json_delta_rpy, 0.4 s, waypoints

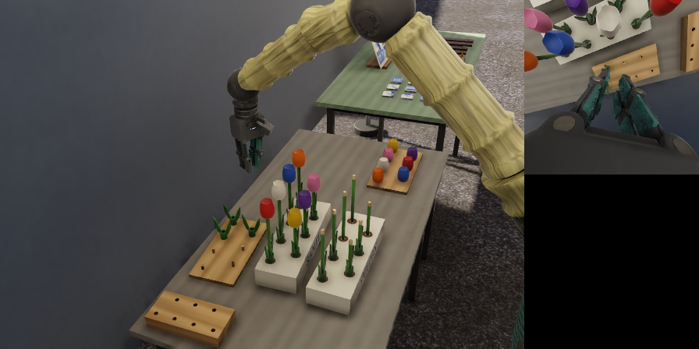R 658 -685 297, -1 0 -100, 86 52 -1, 19. Base. Camera 619 574 1043, 1 -85 -53, -100 3 -5

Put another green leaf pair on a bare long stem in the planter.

{"arm": {"position": {"x": 97.2, "y": -31.3, "z": -59.8}, "rotation": {"roll": 0.0, "pitch": -0.4, "yaw": 19.0}}}
